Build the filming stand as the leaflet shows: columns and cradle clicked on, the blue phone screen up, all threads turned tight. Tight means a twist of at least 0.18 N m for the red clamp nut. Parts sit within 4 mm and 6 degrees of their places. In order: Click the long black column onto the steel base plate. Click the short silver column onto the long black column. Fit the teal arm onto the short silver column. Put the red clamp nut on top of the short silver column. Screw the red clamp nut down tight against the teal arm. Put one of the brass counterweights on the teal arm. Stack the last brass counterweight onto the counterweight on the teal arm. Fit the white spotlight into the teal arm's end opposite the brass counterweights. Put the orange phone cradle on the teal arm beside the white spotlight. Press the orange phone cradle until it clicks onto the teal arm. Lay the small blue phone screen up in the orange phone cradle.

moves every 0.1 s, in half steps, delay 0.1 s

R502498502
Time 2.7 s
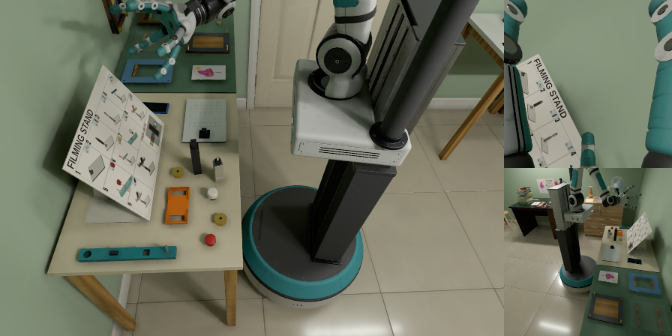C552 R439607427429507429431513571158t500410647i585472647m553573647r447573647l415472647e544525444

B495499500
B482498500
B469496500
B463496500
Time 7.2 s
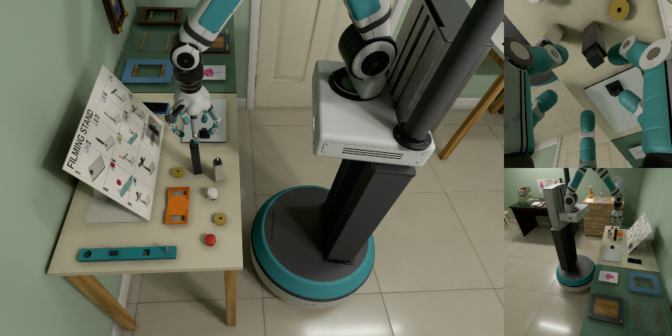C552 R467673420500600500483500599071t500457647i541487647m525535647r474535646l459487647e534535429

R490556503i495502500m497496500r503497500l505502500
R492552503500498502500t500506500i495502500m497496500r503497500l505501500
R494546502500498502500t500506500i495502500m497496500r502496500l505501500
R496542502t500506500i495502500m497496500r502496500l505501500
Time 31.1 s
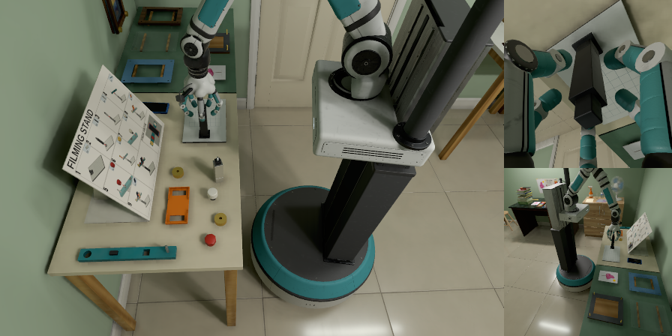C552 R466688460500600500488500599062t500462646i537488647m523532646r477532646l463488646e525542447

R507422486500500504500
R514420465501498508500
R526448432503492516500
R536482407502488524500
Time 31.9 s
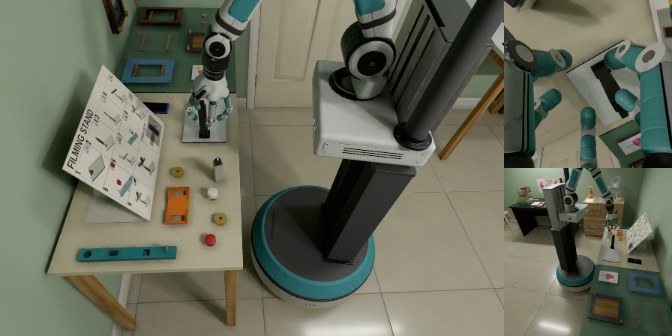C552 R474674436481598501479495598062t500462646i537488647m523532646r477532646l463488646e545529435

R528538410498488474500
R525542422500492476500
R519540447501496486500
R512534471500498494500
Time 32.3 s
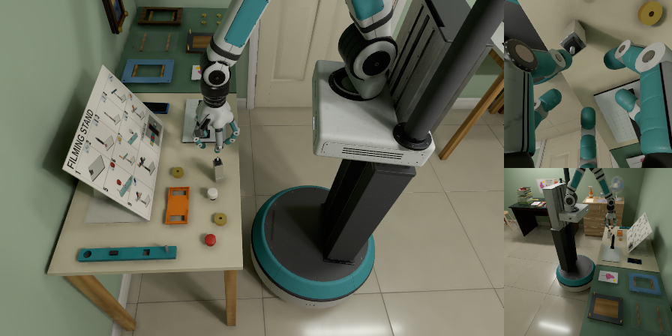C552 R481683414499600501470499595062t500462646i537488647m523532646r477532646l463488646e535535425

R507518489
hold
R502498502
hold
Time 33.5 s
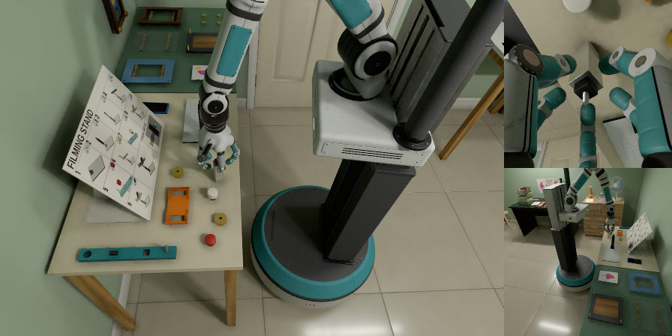C552 R482700412500600500469500595047t500469646i528490647m519525646r482525646l470490646e521545422

R502520502t500504500i495502500m497496500r503496500l504502500
Rt500504500i495502500m497496500r503496500l504502500
Rt500504500i495502500m497496500r503496500l504501500
R502498502t500504500i495502500m497496500r503496500l504501500
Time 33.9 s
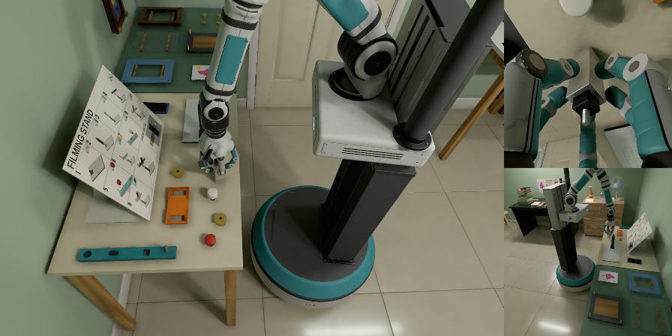C552 R482704412500600500469500595036t500474646i523493647m515521647r485520647l474492646e519546421

Rt500504500i495502500m497496500r503496500l504501500
Rt500504500i494502500m497496500r503496500l504501500
Rt500499500i499500499m500499500r500500499l505501500
Rt500501500i497501499m499498499r502498499l501500500
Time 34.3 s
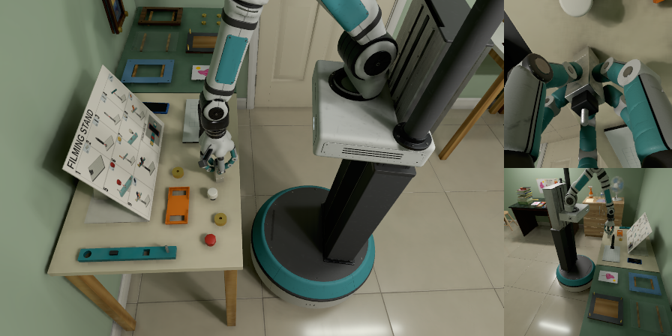C552 R482704412500600500469500595028t500477647i519494648m512518647r487518647l478493647e519546421

Rt500519489i473508482m485478483r516478483l525508484
Rt500533477i457514461m475464463r525464464l540513464
Rt500531478i460513463m477467467r522467467l539513466
R502492502m483468471r517468471l538512468
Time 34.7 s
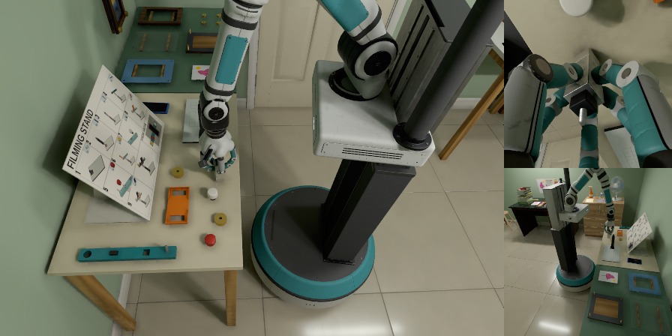C552 R482704412500600500469500595021t500479646i517495646m507515644r493515644l480494645e519547421

R502472502l538511468
R500450504500496502500i460511465m484467471
R499424512498486506500m485467471r516467471
R498410524499472510500t500532477i459512461m484465468r517465468l540511465
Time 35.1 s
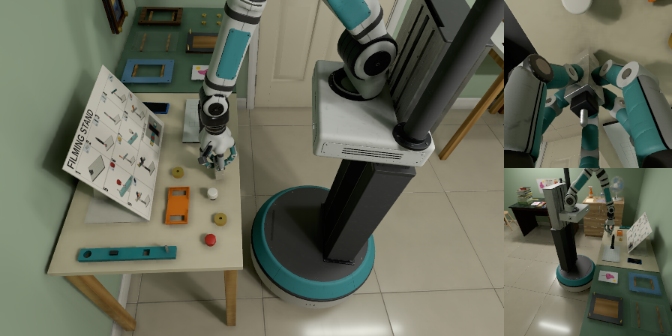C552 R482697413499600500466500594021t500479646i516496646m506515644r493515644l480494645e527540424

R491410539501458518500t500535472i455513454m482462462r519462462l543512458
R487420547504446524500t500538468i453514447m480460456r521460456l546513452
R486428555508442528500t500540465i452514443m479459453r522459452l547514448
R484432561510442527500m480459453
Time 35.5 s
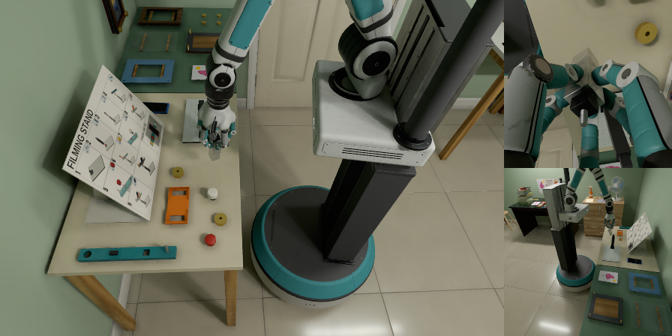C552 R479679421485599498438492578020t500479645i516496646m506515644r493515644l481494645e544529431

R480434567515442517500t500539466
R477438572518440503500r521459453
R475444574519440487500
R471448578517440477500m481458454r520459454
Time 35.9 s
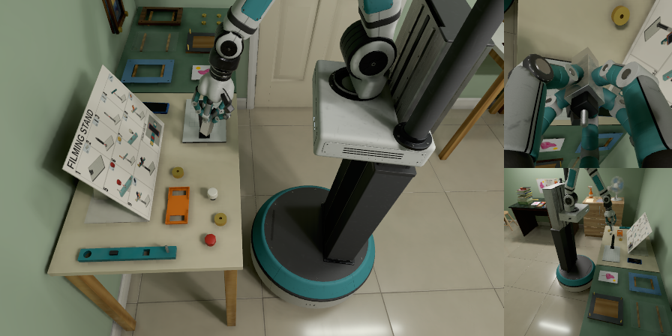C552 R475665435477597499412479543020t500479645i516496646m506515644r493515644l481495645e554526436

R471452580510440473500
R471460582506444474500
R471472582503458478500
R475486574501472484500i452514442m482458454r519458454l547514447
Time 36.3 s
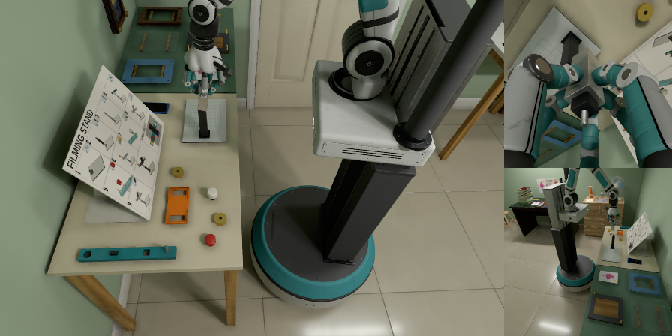C552 R469656452495600500400495502020t500479645i516496646m506515644r493515644l481495645e547528441

R485508549
R494524524m483458455r518458455
R501518508
hold
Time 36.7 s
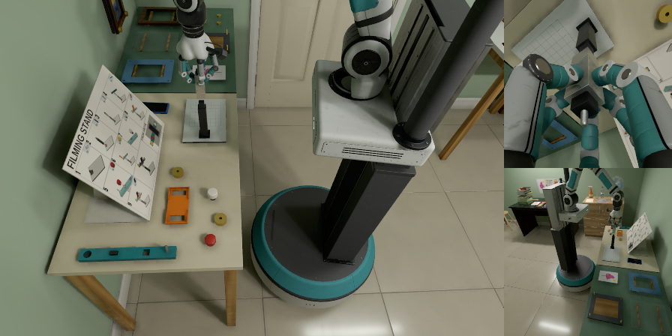C552 R466659461501600500400501494020t500479645i516496646m506515644r493515644l481495645e542531444

Rm484457456r517458456
hold
R502500500
R502504500500498500500
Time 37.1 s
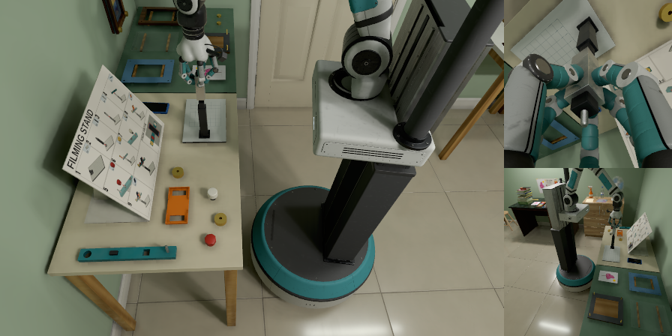C552 R465659461500600500400500494020t500479645i516496646m506515644r493515644l481495645e542531443

R502508498i452514441m485457457r516457457l547514446
R502510498498498500500
R502510498
R502508502t500539465m486457457r515457457
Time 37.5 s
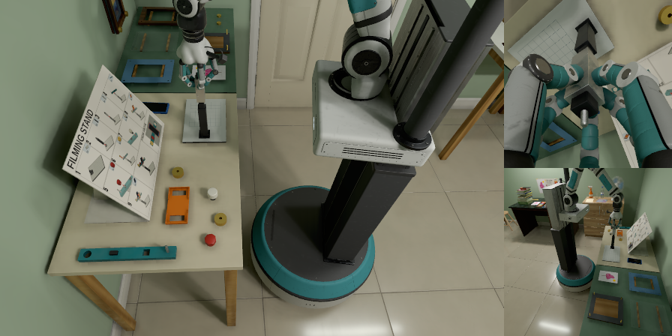C552 R465661460500600499400500493020t500479645i516496646m506515644r493515644l481495645e540532444

R502508502
R502508502i452514440m487456458r514457458
R502508500
R502508500
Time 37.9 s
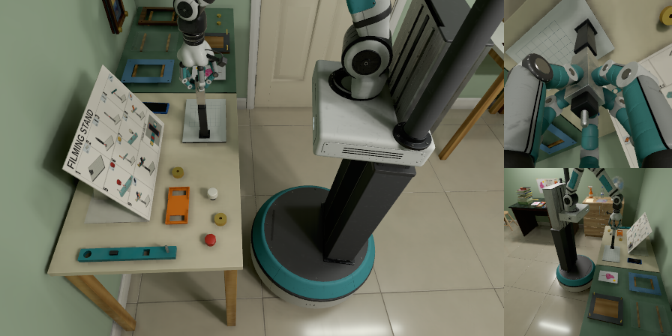C552 R465663460500600499400500493020t500479645i516496646m507515644r493515644l481495645e539532444

R504510502
R504510502m488456459r513457459l547515445
R502510502
R502508500
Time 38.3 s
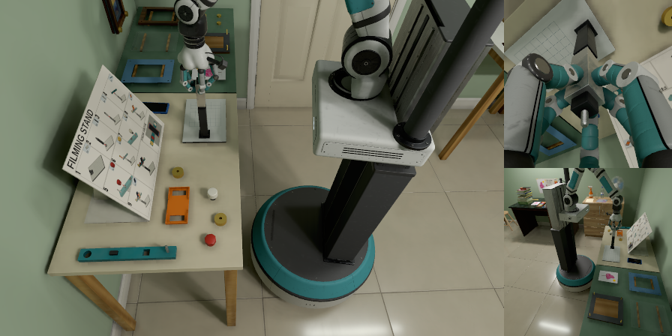C552 R465666460500600499400500493020t500479645i516496646m507515644r493515644l481495645e538533444

R502508500
R502508500
R502510502
R502510502
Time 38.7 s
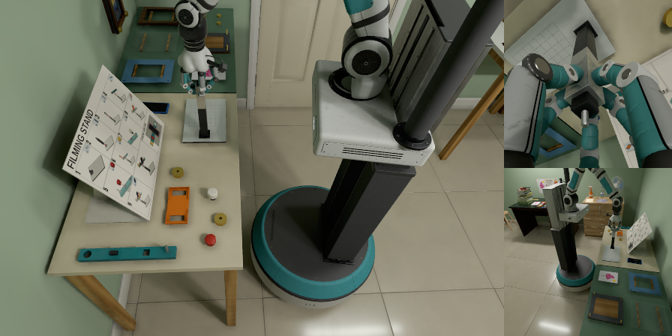C552 R465667460500600499400500493020t500479645i516496646m507515644r493515644l481495645e536534445

R504514502
R504518502
R504522502t500538468i453514445m476461449r525461449l547513450
R504526500
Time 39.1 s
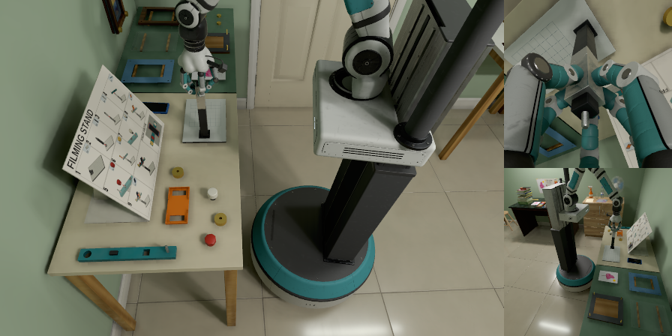C552 R465668460500600499400500493020t500479644i516496645m506515644r493515644l481495645e536534445

R504528500
R504532500
R500500500
hold
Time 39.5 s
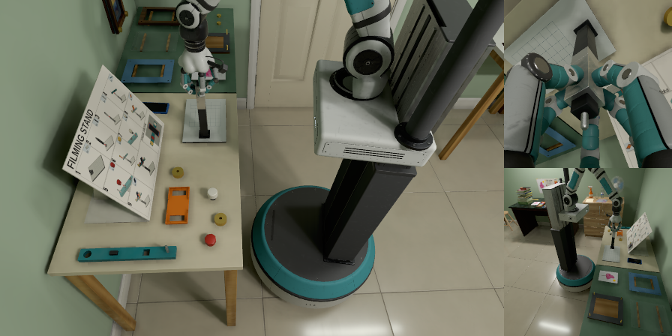C552 R466668460500600499400500492020t500480644i516497645m505516644r494515644l481495644e536534445

hold
hold
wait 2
R502498500
R504496500
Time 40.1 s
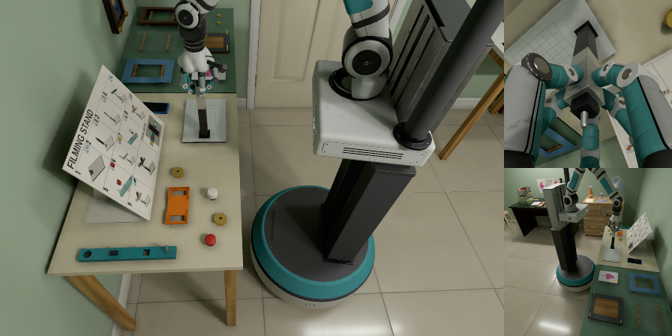C552 R465668460500600499400500492020t500480644i516496645m505515644r494515644l481495644e536534445

R502494500
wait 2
Rt500530478i459512461m478463458r523462457l540511465
Rt500513494i483504491m491481487r511480486l519504489
Rt500478508i533488509m515515508r485515508l466488509
